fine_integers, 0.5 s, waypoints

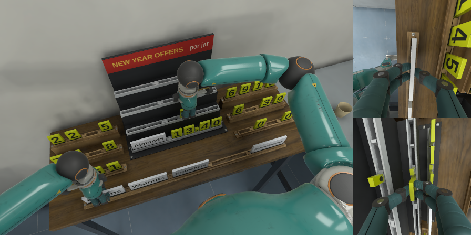R 514 -29 127, 21 0 -98, -98 3 -21, 3, tips 0 -9 146, 12 11 146, -12 11 146. L 333 315 63, 0 0 -100, 100 -2 0, 4, tips 0 11 146, 12 -10 147, -12 -10 147. Base. Camera 56 124 803, 54 -14 -83, -31 -95 -4
51440,-2885,12725,-20801,21416,-2201,274,0,-910,14556,1152,1051,14602,-1152,1096,14590,33290,31478,6307,22411,21987,17,353,0,1108,14551,1152,-950,14696,-1151,-959,14674,0,0,0

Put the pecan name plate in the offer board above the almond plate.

51547,-2881,12668,-20803,21425,-2202,481,0,-1118,14576,1152,1196,14603,-1152,1239,14584,33686,31342,8939,22413,21985,15,0,0,-380,13827,1151,354,14154,-1152,69,14219,-9,16,-1
